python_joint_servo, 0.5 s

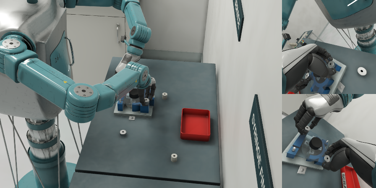R joints 86 34 -95 101 81 -45 -2, 471 -42 73, 0 -1 -100, 36 93 0, 27, tips 15 26 124, 24 68 125, 7 68 125. L joints 83 34 -92 105 107 -59 -53, 369 46 73, 0 0 -100, 43 90 0, 28, tips 15 -25 124, 24 -68 125, 6 -68 125. Torso joints 344. Base. Camera 600 -1296 1062, -9 79 -61, 99 12 0
right.servo_j([1.495, 0.601, -1.653, 1.760, 1.408, -0.779, -0.033])
right.gripper.move(0.027)
right.move_thumb(0.015, 0.026, 0.124)
right.move_index(0.024, 0.068, 0.125)
right.move_middle(0.007, 0.068, 0.125)
left.servo_j([1.454, 0.599, -1.613, 1.836, 1.860, -1.025, -0.927])
left.gripper.move(0.028)
left.move_thumb(0.015, -0.025, 0.124)
left.move_index(0.024, -0.068, 0.125)
left.move_middle(0.006, -0.068, 0.125)
torso.move(0.344)
base.move(0.000, 0.000, 0.000)

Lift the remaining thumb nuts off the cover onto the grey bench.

right.servo_j([1.226, 0.518, -1.391, 1.976, 0.640, -1.335, 1.060])
right.gripper.move(0.028)
right.move_middle(0.007, 0.069, 0.125)
left.servo_j([1.458, 0.325, -1.592, 1.500, 2.023, -1.535, -1.690])
